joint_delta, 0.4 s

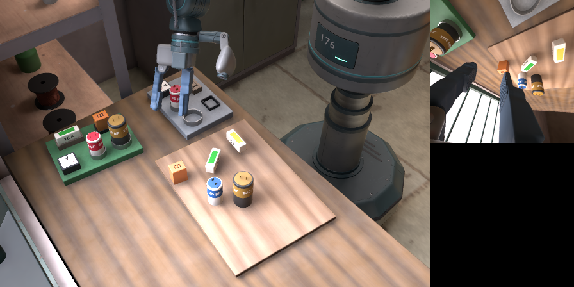R joints 14 46 102 -106 -28 64, 685 -47 146, 46 35 -82, -59 81 1, 49. Torso joints 203. Camera 1159 647 944, -43 -52 -74, -75 66 -3

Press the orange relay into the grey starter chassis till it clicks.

R483560389354400518500
